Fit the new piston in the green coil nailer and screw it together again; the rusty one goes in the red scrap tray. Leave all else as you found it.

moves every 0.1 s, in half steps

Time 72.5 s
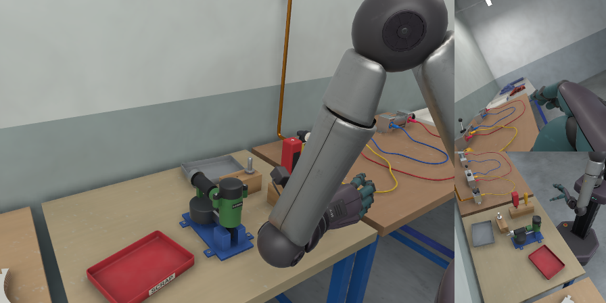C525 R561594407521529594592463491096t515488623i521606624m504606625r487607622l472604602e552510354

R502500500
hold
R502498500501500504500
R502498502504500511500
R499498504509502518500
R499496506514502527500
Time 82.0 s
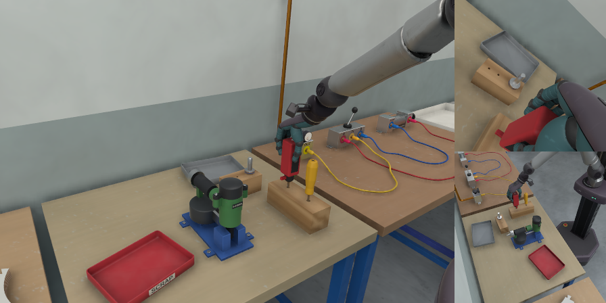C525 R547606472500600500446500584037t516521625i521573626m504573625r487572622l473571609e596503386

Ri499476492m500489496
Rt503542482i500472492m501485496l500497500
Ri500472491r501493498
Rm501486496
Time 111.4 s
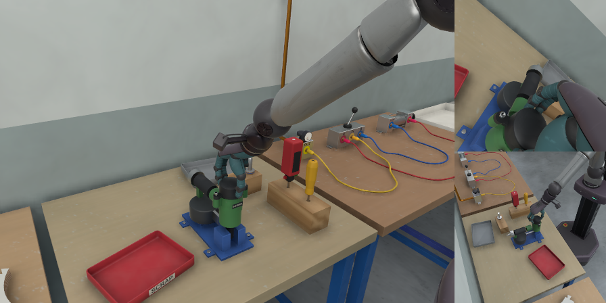C525 R506607427499600501446499584050t515513624i524578625m506579625r490541557l478541551e569499356

hold
hold
R504494501
R504486501
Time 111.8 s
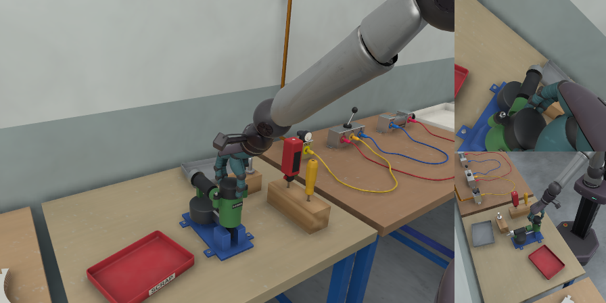C525 R506607427499600501446499584050t515513624i524578625m506579625r490542556l478542551e569499356

R502476500
R502466500
R502458500
R502452500
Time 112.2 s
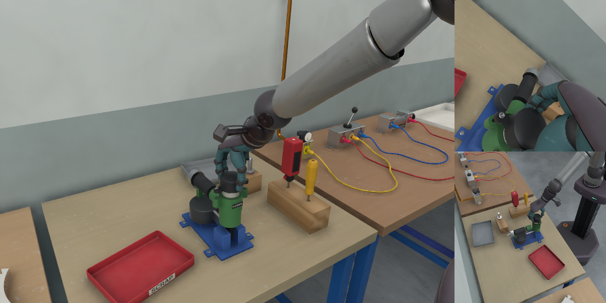C525 R506602428499600501446499584050t515513624i524578625m506579625r490542556l478542551e572497355

R502460500
hold
hold
hold
hold
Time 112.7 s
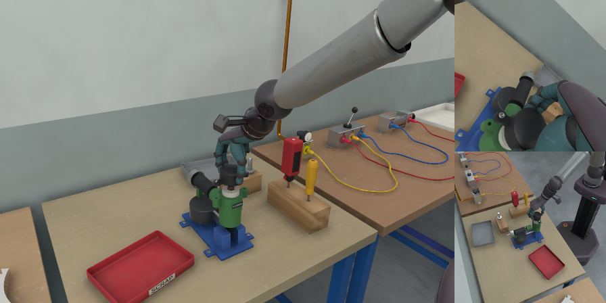C525 R506598428499600501446499584050t515513624i524578625m506579625r490542556l478542551e574496354

R535496496
R570494491
R607492487500502500500
R626492486
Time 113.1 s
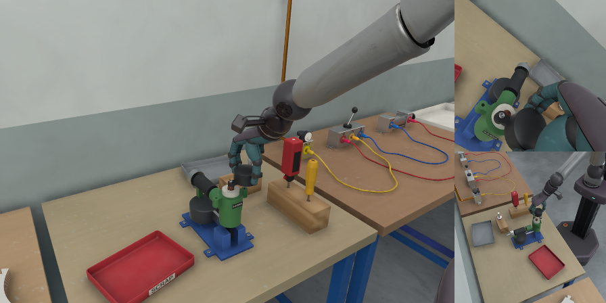C525 R514598427499600501446498584050t515513624i524578625m506579625r490542556l478542551e580493352

R630496485
R624506484
R608532485498502502500
R587562488
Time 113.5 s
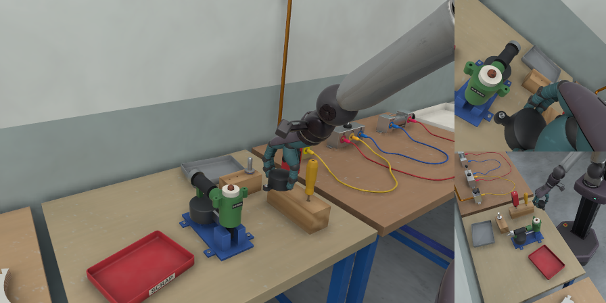C525 R536600424498600501447498585050t515513624i524578625m506579625r490542556l478542551e592489349

R562594494
R539616496
R521628497
R511632498
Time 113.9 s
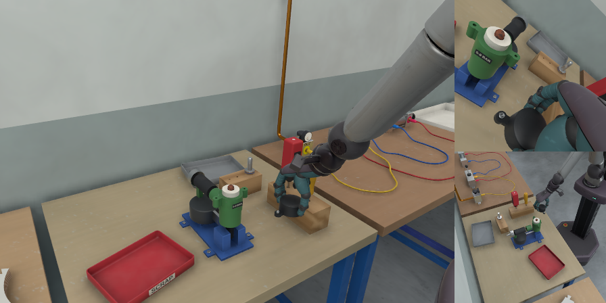C525 R542619423498600500447499585050t515513624i524578625m506579625r490542556l478542551e587492359

R504632499e393568582
R502630498e394578578
R502614498e408578568
R503592496e430570556
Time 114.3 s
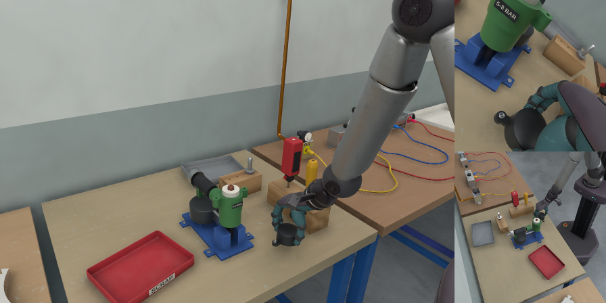C525 R542640423499600500447499585050t515513624i524578625m506579625r490542556l478542551e571504373

R504564499e455552539
R504542499e472536526
R502522498e484520514
Re493510507
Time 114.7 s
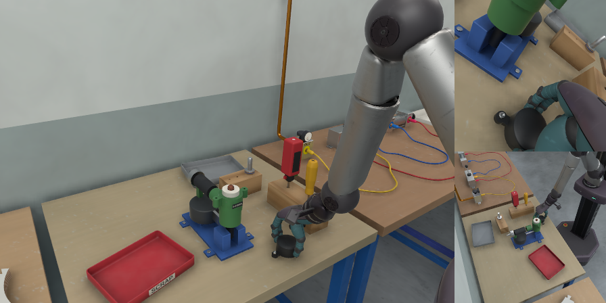C525 R543647423498600500447499585050t515513624i524578625m506579625r490542556l478542551e564511378

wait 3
Rt501510499i499496500m500495499
Rt500499500i500499500m500499500
Rt500498500i500502500m500502500
Rt500496500i500504500m500504500
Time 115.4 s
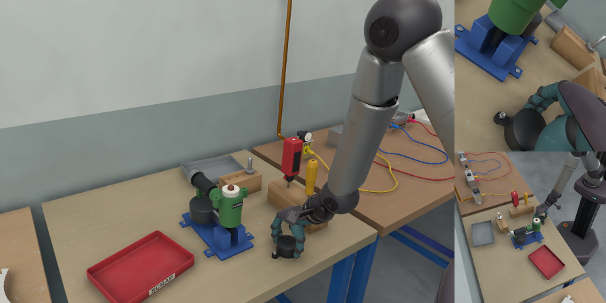C525 R542647423498600500447499585054t515511624i524580626m506581625r490542556l478542551e564511378

Rt500493500i500509500m500509500r500499502l500499501
R502500500i500507500m500507500r501497503l500499504
Rt500497500m500504500r500499506l500499503
Rl501499505
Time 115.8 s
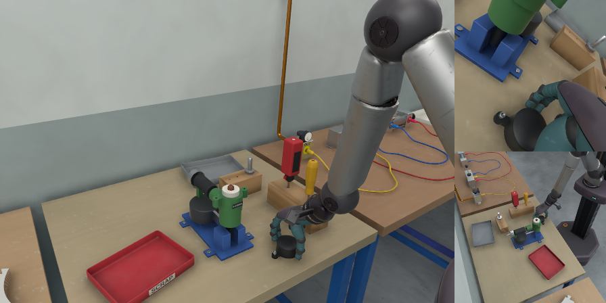C525 R543647423498600500447499585067t515505624i524587626m506588625r490540560l478540554e564511378

R502480500t500499500i500502500m500502500r500500503l500500503
R502446498r500500502l500500503
R502408498r500500502l500500502
R502380498502498500500r500500502
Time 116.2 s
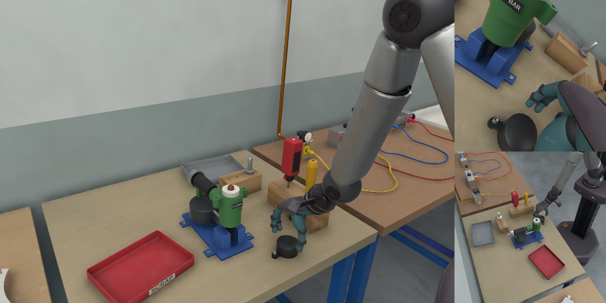C525 R543639423498600500447499585070t515504624i524589626m506590625r490540564l478540558e569506375

R502366500r500500502
R502360500r500500502l501500501
R500360500
R494360499l501499501
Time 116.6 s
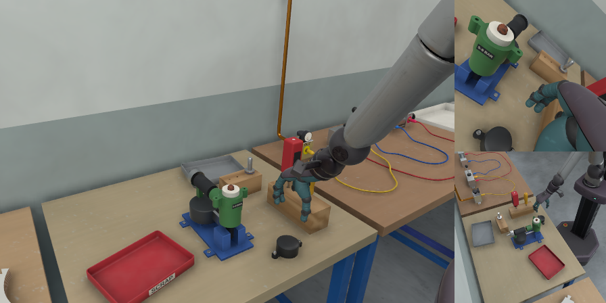C525 R542619423498600501447498584070t515504624i524589626m506590625r490540566l479540559e585493360

R480368501t500505500i499496500m500495500
R459380503498498498500
R430408507i500496500m500495500
R401442510t500500499i500501500m500499500
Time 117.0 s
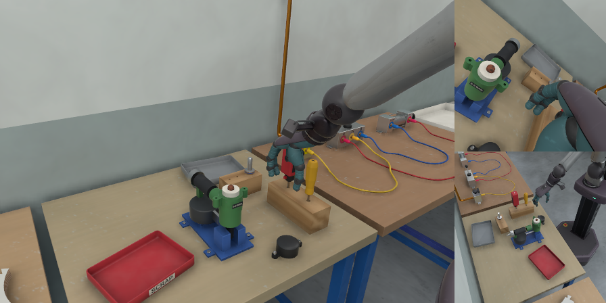C525 R535598424499600501446499584061t515509624i524585626m506585625r490540566l479539560e595489350

R382474513t500506500i500497500m500497500r500500499l500500499
R370492515t500503500m500498500r500501500l499500500
R372500514t500510500i500495500m500495499r500500499l500500499
R387502512t500501500i500500499m500499500r500500501l500500501
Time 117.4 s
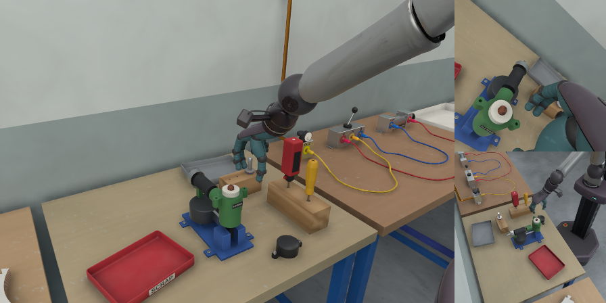C525 R514596426500600500446500584052t515515624i524582626m506581625r490540565l478539559e584492353

R416502509t500498500i500500499
R453500504502498502500i500501500
Rm500501500
Rt500499500
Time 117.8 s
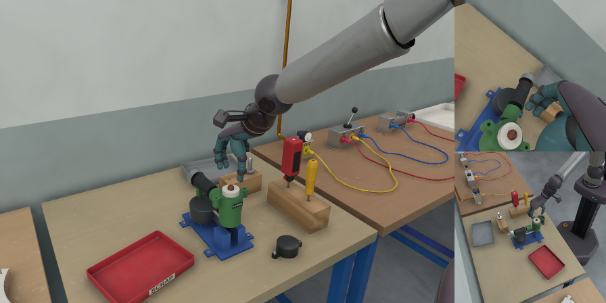C525 R506596427499600501445499584056t515511624i524583625m506582625r490540566l479539560e577495355

hold
hold
R502520500
R502540502500502500500
R502556502
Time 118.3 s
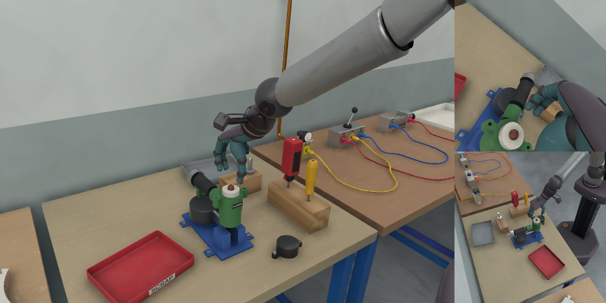C525 R505599427499600501445499584056t515511624i524583625m506582625r490540566l479539560e575495356

R502558500t500501500
R504548501t500506500i500497500m500497500r500500499l500500499
R504536501t500501500i500499500m500499500
R502520500t500506500i500497500m500497500
